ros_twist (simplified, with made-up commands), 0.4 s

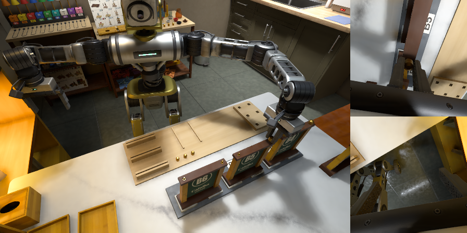R 249 -400 1032, 0 0 -100, 0 -100 0, 110. L 499 413 981, 0 0 -100, -97 -26 0, 16. Base. Camera 854 4 1512, -70 10 -71, 16 99 -1

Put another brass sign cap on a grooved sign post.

right_twist: {linear: {x: 0.000, y: 0.000, z: 0.000}, angular: {x: 0.00, y: 0.00, z: 0.00}}
right_gripper: {position: 0.110}
left_twist: {linear: {x: 0.000, y: 0.000, z: -0.021}, angular: {x: 0.00, y: 0.00, z: 0.00}}
left_gripper: {position: 0.000}
cmd_vel: {linear: {x: 0.000, y: 0.000}, angular: {z: 0.000}}
